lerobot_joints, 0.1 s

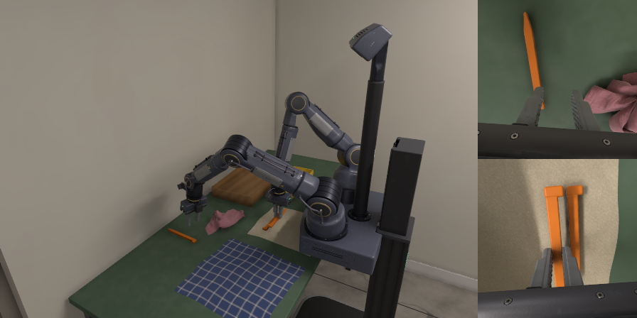R joints -32 56 -4 119 -43 21 -16, 333 -19 46, 0 0 -100, 100 -3 0, 13. L joints 7 58 3 70 -30 43 -3, 630 243 78, 17 -2 -98, -27 -96 -3, 37. Torso joints 583. Base. Camera -215 1195 922, 48 -78 -40, -86 -51 -4
{"right_j1.pos": -32.3, "right_j2.pos": 56.3, "right_j3.pos": -4.0, "right_j4.pos": 118.7, "right_j5.pos": -43.5, "right_j6.pos": 20.6, "right_j7.pos": -15.9, "right_grip.pos": 12, "left_j1.pos": 7.3, "left_j2.pos": 58.5, "left_j3.pos": 2.8, "left_j4.pos": 70.2, "left_j5.pos": -30.3, "left_j6.pos": 42.8, "left_j7.pos": -2.6, "left_grip.pos": 33, "t1.pos": 583.5, "forward.pos": 0.0, "left.pos": 0.0, "turn_left.pos": 0.0}

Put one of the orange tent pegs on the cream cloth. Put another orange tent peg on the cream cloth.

{"right_j1.pos": -33.4, "right_j2.pos": 60.0, "right_j3.pos": -6.0, "right_j4.pos": 117.7, "right_j5.pos": -44.5, "right_j6.pos": 17.2, "right_j7.pos": -14.4, "right_grip.pos": 0, "left_j1.pos": 9.5, "left_j2.pos": 62.7, "left_j3.pos": 2.3, "left_j4.pos": 60.9, "left_j5.pos": -27.4, "left_j6.pos": 44.8, "left_j7.pos": -0.1, "left_grip.pos": 33, "t1.pos": 583.5, "forward.pos": 0.1, "left.pos": 0.0, "turn_left.pos": 0.0}
